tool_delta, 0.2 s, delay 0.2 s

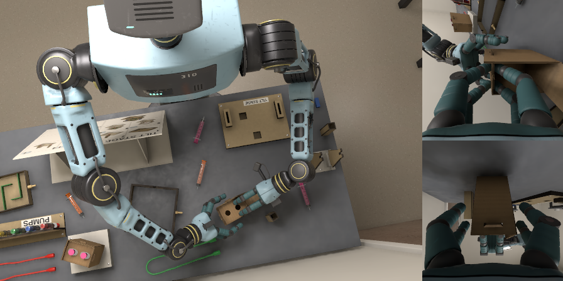R 55 1238 33, 74 51 43, -50 0 87, 88, tips 19 -52 131, 19 52 131, -19 52 131, -19 -52 131. L 93 1203 52, -77 47 -43, 41 88 24, 0, tips 18 6 131, 19 -7 130, -19 -8 131, -19 5 131. Base. Camera 2101, 0 98 21, 100 0 0

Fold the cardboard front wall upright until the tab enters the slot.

R501500513500500500501t500500500i500501501m500501499r500500500 L500500500500500500500t500489495i500521489m500519490r500478486 B500500500
